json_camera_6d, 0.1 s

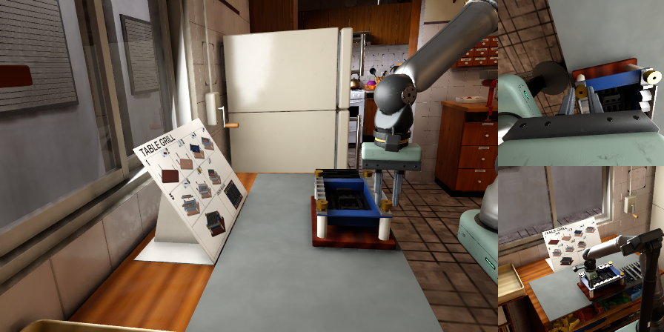R 298 72 703, 5 96 29, -96 -4 29, 23. Base. Camera 410, -5 -96 -29
{"arm": {"position": [0.298, 0.072, 0.703], "rotation": [-0.288, 0.290, -0.913, -0.956, -0.038, 0.290], "gripper": 0.023}, "base": [0.000, 0.000, 0.000]}

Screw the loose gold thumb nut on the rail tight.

{"arm": {"position": [0.299, 0.072, 0.704], "rotation": [-0.691, 0.241, -0.681, -0.721, -0.165, 0.673], "gripper": 0.015}, "base": [0.000, 0.000, 0.000]}
